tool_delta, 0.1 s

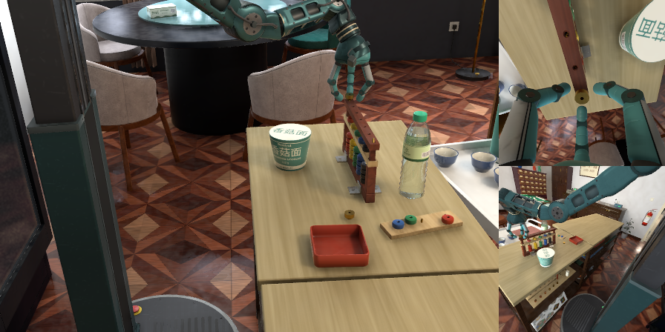R 259 514 1415, -1 100 1, -76 -1 65, 43, tips 0 -30 152, 26 15 152, -26 15 152. Base. Camera 1492, -2 46 89, 100 4 0

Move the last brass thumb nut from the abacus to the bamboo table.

R500501499501500515499t500500500i500500500m500500500 B500500500
